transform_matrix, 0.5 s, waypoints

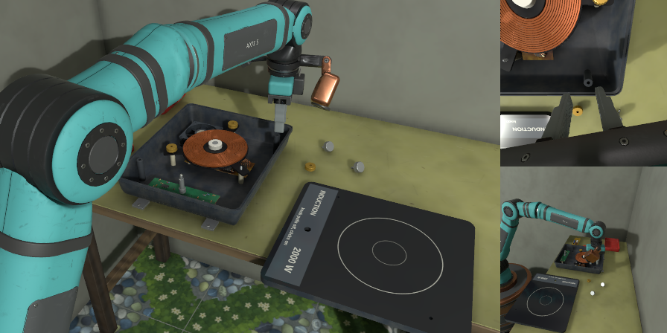R 864 224 94, 0 0 -100, 81 59 0, 33. Base. Camera 175 -365 639, 57 56 -59, 71 -70 1
matrix: -0.589 0.808 -0.001 0.864 0.808 0.589 -0.004 0.224 -0.003 -0.003 -1.000 0.094; gripper: 0.033
base: 0.000 0.000 0.000

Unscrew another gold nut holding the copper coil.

matrix: 0.363 0.932 0.003 0.840 0.932 -0.363 0.000 0.323 0.001 0.002 -1.000 0.093
